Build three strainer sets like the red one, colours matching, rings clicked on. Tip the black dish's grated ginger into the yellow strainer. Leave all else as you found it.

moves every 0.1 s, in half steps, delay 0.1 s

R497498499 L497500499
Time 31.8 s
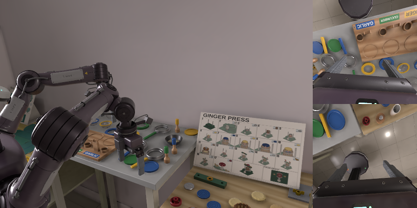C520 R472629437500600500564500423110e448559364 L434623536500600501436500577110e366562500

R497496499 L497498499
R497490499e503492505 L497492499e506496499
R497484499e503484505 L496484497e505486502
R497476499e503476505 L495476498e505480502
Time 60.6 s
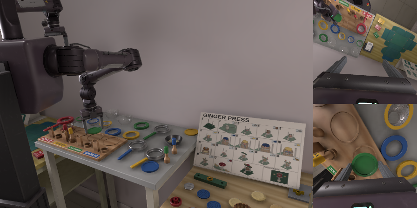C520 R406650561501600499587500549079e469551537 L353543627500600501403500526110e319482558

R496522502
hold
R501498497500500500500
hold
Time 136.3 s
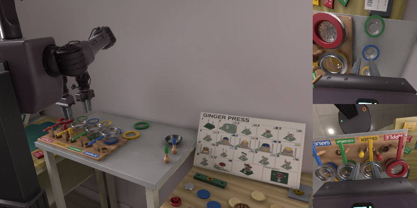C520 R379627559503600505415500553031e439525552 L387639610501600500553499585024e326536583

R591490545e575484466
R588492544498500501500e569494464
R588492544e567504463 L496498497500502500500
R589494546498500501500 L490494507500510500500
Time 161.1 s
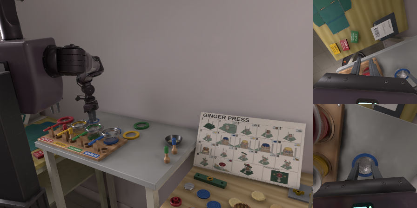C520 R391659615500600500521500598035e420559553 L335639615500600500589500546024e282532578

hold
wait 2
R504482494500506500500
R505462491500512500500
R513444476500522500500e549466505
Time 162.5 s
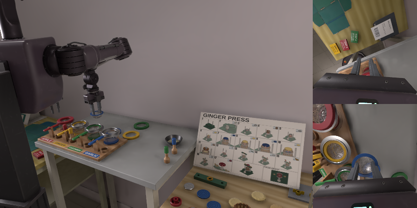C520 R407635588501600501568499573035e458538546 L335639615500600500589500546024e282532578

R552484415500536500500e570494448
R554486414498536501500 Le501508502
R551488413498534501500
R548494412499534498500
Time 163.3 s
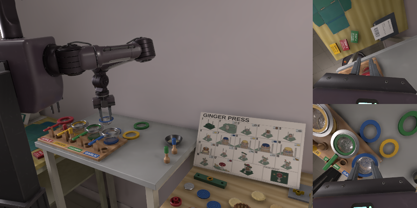C520 R429632551500600500596500527035e486538518 L335639615500600500589500546024e282532578

R517518467500522500500
R508512485
R500502496500504500500
hold
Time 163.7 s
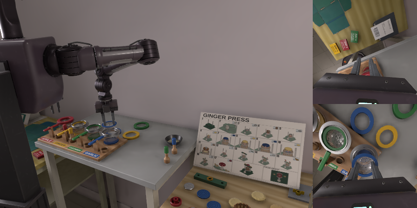C520 R433635545501600500599499514035e490539509 L335639615500600500589500546024e282532578

hold
hold
hold
R500500500
R497500504
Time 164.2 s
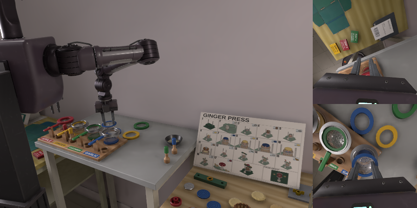C520 R433635545500600501599499513035e490539509 L335639615500600500589500546024e282532578

R496500502
hold
hold
hold
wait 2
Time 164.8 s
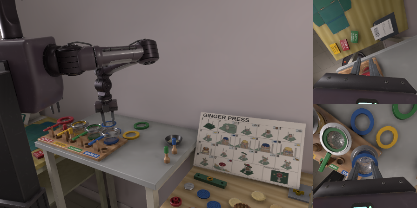C520 R432635546500600501599499513035e490539510 L335639615500600500589500546024e282532578

hold
R499500498
R499510498
R497524499
R497530499498498501500
R496532497
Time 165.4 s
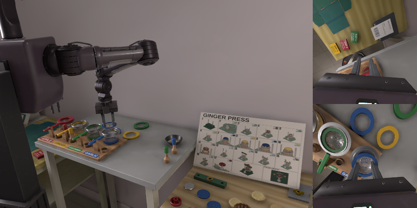C520 R432638546500600501599499513035e490541511 L335639615500600500589500546024e282532578

R498532496
R500528496
R499520498
R499512498500500500490
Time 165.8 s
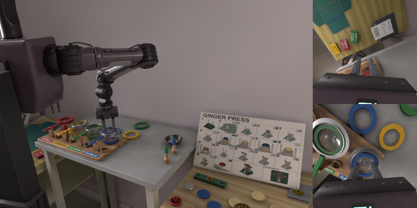C520 R432645546500600499599500514035e489544512 L335639615500600500589500546024e282532578

R499506498
R499504498
hold
hold
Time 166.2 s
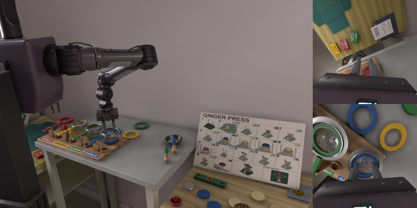C520 R432647546500600499599500514034e489545513 L335639615500600500589500546024e282532578

hold
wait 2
R499480498
R503460501500500500540
R521448516500500500540e505468491
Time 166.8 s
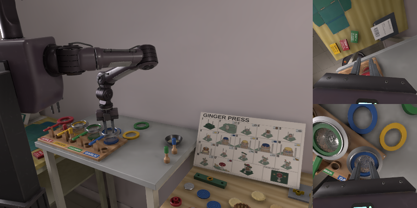C520 R432646546500600499599500514025e489545512 L335639615500600500589500546024e282532578

R544444534500500500540
R562460550500500500540
R572484561500500500540
R572518561499500498540
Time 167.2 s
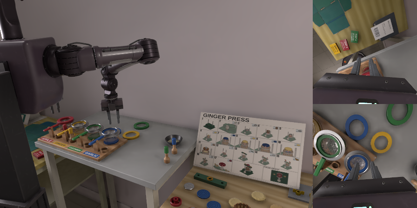C520 R440635553500600500599500514040e491538508 L335639615500600500589500546024e282533578

R564546553500500500540
R547570537502500499540
R530580521502500499527e485526532
R512568507
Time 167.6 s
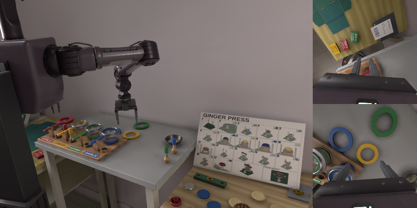C520 R454644565500600499599500514097e490541510 L335639615500600500589500546024e282533578

R503546501
R499522498
R498506496
hold
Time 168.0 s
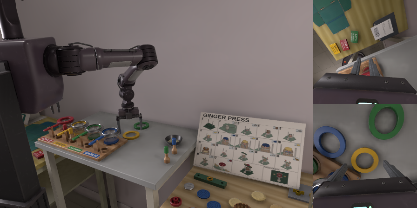C520 R456656567500600499599500514110e488545513 L335639615500600500589500546024e282532578

hold
R499508498
R499518498
R499524498
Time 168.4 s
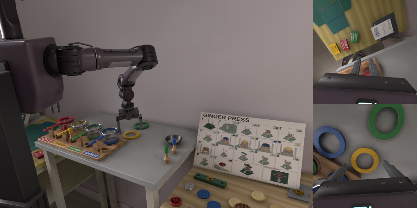C520 R456657567500600500599500514110e488546514 L335639615500600500589500546024e282532578

R499524498502502499500
R501520497
R501512497500500500474
R499506498
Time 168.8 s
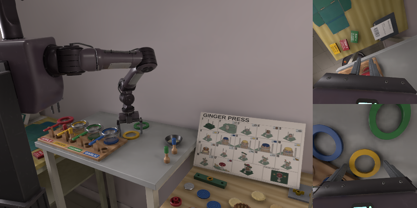C520 R456662567500600500599500513110e487548515 L335639615500600500589500546024e282532578

hold
R499500498
hold
hold
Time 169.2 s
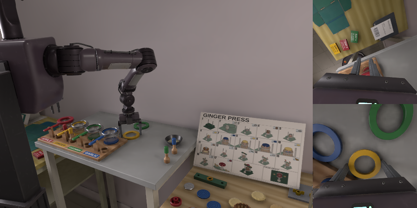C520 R457663567500600500599500513097e487549515 L335639615500600500589500546024e282532578

hold
hold
R499480498
R498458496
R498430496
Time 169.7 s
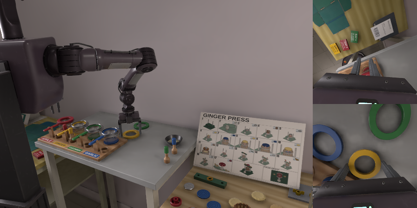C520 R457660567500600500599500513096e487548515 L335639615500600500589500546024e282532578

R495410498e507460492
R479404502
R458408505
R433426508
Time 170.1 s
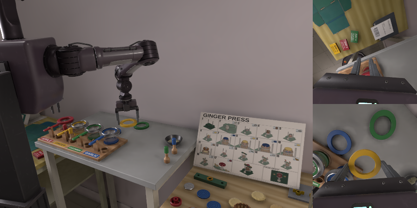C520 R453641567500600500599500513096e490540511 L335639615500600500589500546024e281533578

R412446512
R400464513e460486569
R396476515e450474576
R395486513e438476579
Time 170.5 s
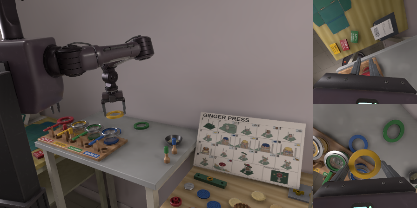C520 R434630570500600500599500513096e485536520 L335639615500600500589500546024e282533578

R396494511500500500500
R395502513
R395508513
R398514514
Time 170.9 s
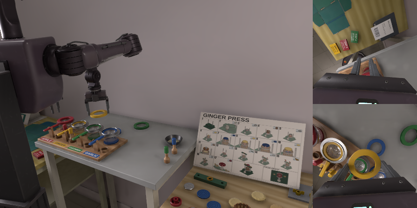C520 R411630574501600499599499513096e471534537 L335639615500600500589500546024e282532578

R400518513e417516554 L501498497
R403524512e416518548
R411528510e420526537
R436530507e440522523
